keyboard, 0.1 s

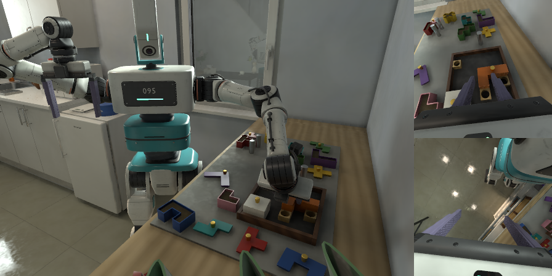R -435 234 790, 0 100 0, 100 0 0, 128. L 246 459 632, 35 72 61, 87 0 -50, 48. Base. Camera 537, 0 38 92, 100 1 0

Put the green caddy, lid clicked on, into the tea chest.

L> d3 r8 w5 k2 j1 x12
